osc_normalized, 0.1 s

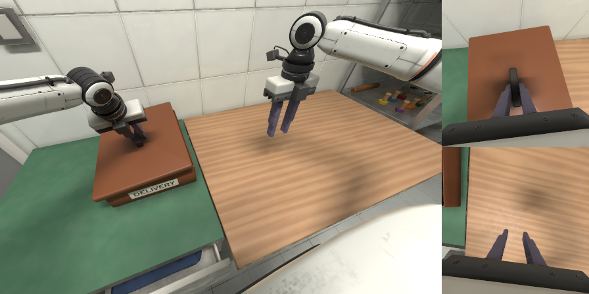R 440 -370 181, 0 0 -100, -5 -100 0, 41. L 668 43 128, 45 -10 -89, -5 -100 8, 22. Base. Head -25 44. Camera 145 -35 502, 65 -30 -70, -42 -91 0

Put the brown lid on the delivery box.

[0.000, 0.000, 0.000, 0.000, 0.000, 0.000, 0.36, 0.019, -0.022, -0.002, 0.000, 0.000, 0.000, 0.79, 0.000, 0.000, 0.000, 0.000, 0.000]
